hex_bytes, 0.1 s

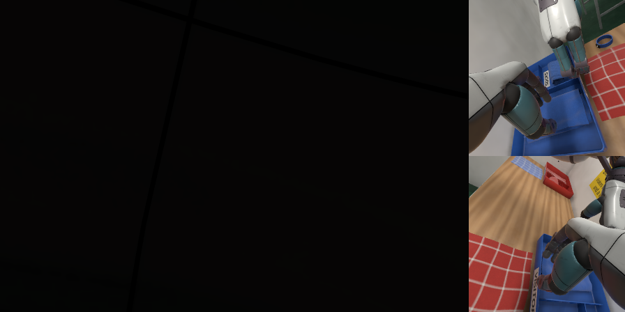R 5 315 536, 1 100 -1, -34 1 94, 38, tips 21 29 153, 30 87 154, 6 87 154. L 27 304 683, 4 100 4, -76 1 64, 38, tips 21 -29 153, 30 -87 155, 6 -88 154. Base. Camera 477, 0 36 93, 100 -1 0

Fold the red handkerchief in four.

85772A7EB7FB807895ADC8008008008008008008008008008E984F7FC7F5816787ACA800800800800800800800800800800800800
